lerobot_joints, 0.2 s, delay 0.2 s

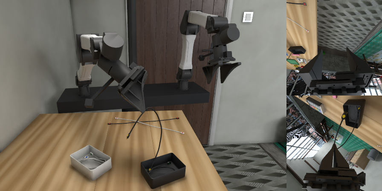R joints 17 54 36 38 60 -62, 673 -62 1013, 51 67 -53, -81 18 -55, 1. L joints -5 4 95 59 89 10, 399 320 1002, 37 2 -93, -24 97 -7, 75. Camera 1192 -143 1249, -93 16 -34, 17 99 0
{"right_j1.pos": 16.8, "right_j2.pos": 53.5, "right_j3.pos": 36.5, "right_j4.pos": 37.6, "right_j5.pos": 60.2, "right_j6.pos": -61.7, "right_grip.pos": 1, "left_j1.pos": -5.1, "left_j2.pos": 3.8, "left_j3.pos": 95.1, "left_j4.pos": 59.3, "left_j5.pos": 89.2, "left_j6.pos": 9.6, "left_grip.pos": 100}

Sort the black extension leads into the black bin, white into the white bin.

{"right_j1.pos": 18.5, "right_j2.pos": 54.8, "right_j3.pos": 38.5, "right_j4.pos": 35.0, "right_j5.pos": 60.2, "right_j6.pos": -55.6, "right_grip.pos": 0, "left_j1.pos": -5.1, "left_j2.pos": 3.8, "left_j3.pos": 95.1, "left_j4.pos": 59.3, "left_j5.pos": 89.2, "left_j6.pos": 9.6, "left_grip.pos": 100}
